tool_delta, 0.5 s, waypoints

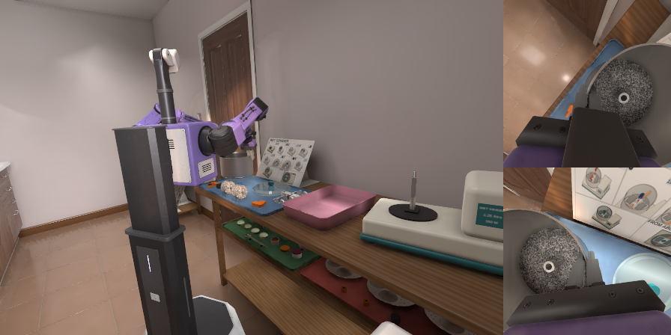R -21 291 1611, 15 93 35, 92 0 -39, 7. L -217 289 1700, 15 93 34, 91 0 -42, 7. Base. Camera 463, -2 22 98, 100 7 0

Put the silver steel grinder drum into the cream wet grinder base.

R521500446499500501493 L519500448501500499493 B500500500
